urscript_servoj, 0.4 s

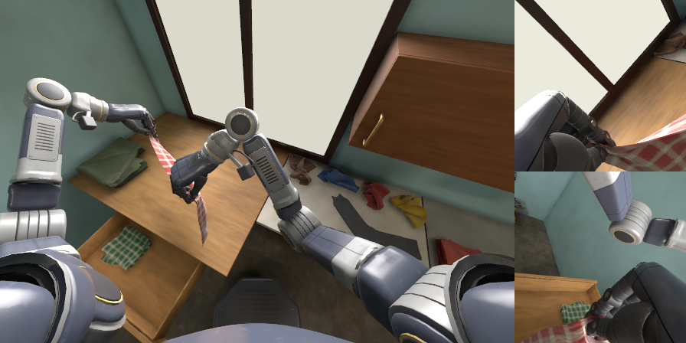R joints -29 48 -11 86 62 -103 -46, 333 177 1132, -11 25 -96, -41 87 28, 0, tips 15 43 125, 23 52 126, 4 52 128, -13 47 121, -28 49 110. L joints 57 71 -48 64 88 -85 -50, 579 371 1133, 13 -12 -98, -68 71 -18, 0, tips 13 -51 121, 23 -52 126, 2 -49 126, -12 -47 122, -28 -49 110. Torso joints 673. Base. Head 0 52. Camera 109 3 1527, 61 0 -79, 0 -100 0
servoj([-0.4995, 0.8447, -0.1852, 1.5094, 1.0828, -1.8031, -0.7950]) # right
rq_move(255) # right
set_thumb([0.015, 0.043, 0.125]) # right
set_index([0.023, 0.052, 0.126]) # right
set_middle([0.004, 0.052, 0.128]) # right
set_ring([-0.013, 0.047, 0.121]) # right
set_little([-0.028, 0.049, 0.110]) # right
servoj([1.0030, 1.2344, -0.8364, 1.1116, 1.5386, -1.4815, -0.8641]) # left
rq_move(255) # left
set_thumb([0.013, -0.051, 0.121]) # left
set_index([0.023, -0.052, 0.126]) # left
set_middle([0.002, -0.049, 0.126]) # left
set_ring([-0.012, -0.047, 0.122]) # left
set_little([-0.028, -0.049, 0.110]) # left
set_torso([0.673])
set_base([0.000, 0.000, 0.0000])
set_head([0.0012, 0.9060])

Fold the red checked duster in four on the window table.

servoj([-0.5338, 0.9054, -0.2071, 1.4030, 1.1208, -1.8246, -0.8687]) # right
set_thumb([0.020, 0.085, 0.103]) # right
set_index([0.018, 0.029, 0.115]) # right
set_middle([0.005, 0.036, 0.119]) # right
set_ring([-0.013, 0.047, 0.122]) # right
set_little([-0.028, 0.049, 0.109]) # right
servoj([1.1069, 1.2157, -0.8168, 1.1406, 1.5215, -1.4979, -0.8515]) # left
set_thumb([0.020, -0.077, 0.105]) # left
set_index([0.018, -0.029, 0.115]) # left
set_middle([0.005, -0.037, 0.119]) # left
